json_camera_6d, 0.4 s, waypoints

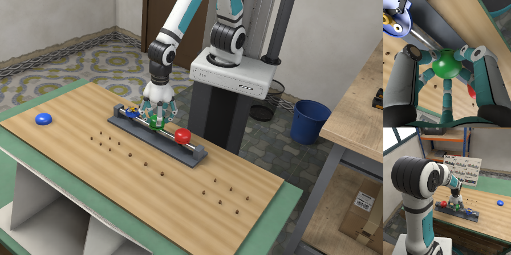R -123 -34 1236, -11 80 58, 71 48 -52, 49, tips 0 -32 146, 31 -10 146, 19 26 146, -19 28 146, -31 -10 146. Base. Camera 812, 12 -80 -58
{"arm": {"position": [-0.123, -0.034, 1.236], "rotation": [0.700, -0.353, 0.621, 0.705, 0.480, -0.522], "gripper": 0.049, "thumb": [0.000, -0.032, 0.146], "index": [0.031, -0.010, 0.146], "middle": [0.019, 0.026, 0.146], "ring": [-0.019, 0.028, 0.146], "little": [-0.031, -0.010, 0.146]}, "base": [0.000, 0.000, 0.000]}

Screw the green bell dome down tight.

{"arm": {"position": [-0.123, -0.034, 1.236], "rotation": [0.992, 0.128, 0.020, -0.059, 0.580, -0.812], "gripper": 0.035, "thumb": [0.000, -0.019, 0.141], "index": [0.014, -0.004, 0.139], "middle": [0.009, 0.012, 0.138], "ring": [-0.009, 0.011, 0.138], "little": [-0.014, -0.005, 0.138]}, "base": [0.000, 0.000, 0.000]}
